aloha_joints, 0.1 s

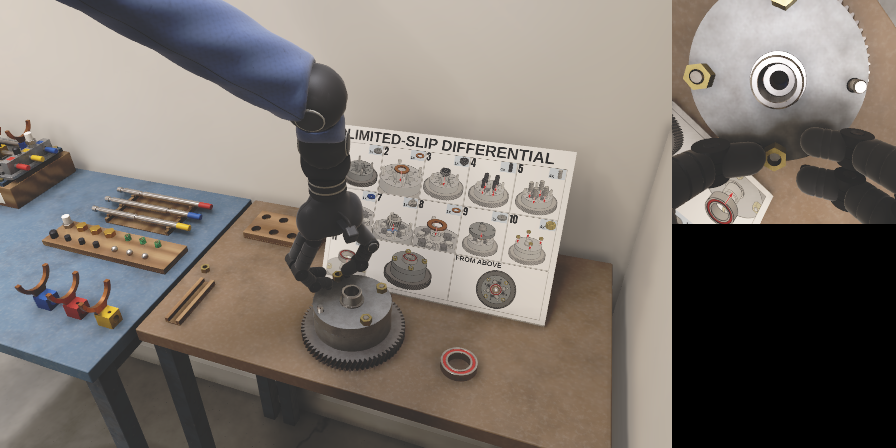R joints 123 10 124 103 44 23 57, 614 -720 884, 1 -1 -100, -17 98 -1, 23, tips 0 -25 159, 15 21 160, -15 20 160. Torso joints 617. Base. Camera -131 -587 1524, 81 -15 -57, -22 -97 -6
[2.147, 0.179, 2.167, 1.789, 0.766, 0.401, 0.999, 0.15, 0.000, -0.025, 0.159, 0.015, 0.021, 0.160, -0.015, 0.020, 0.160, 0.617, 0.000, 0.000, 0.000]

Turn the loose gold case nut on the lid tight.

[2.137, 0.204, 2.172, 1.735, 0.771, 0.428, 1.020, 0.12, 0.000, -0.020, 0.157, 0.015, 0.021, 0.160, -0.015, 0.020, 0.160, 0.617, 0.000, 0.000, 0.000]
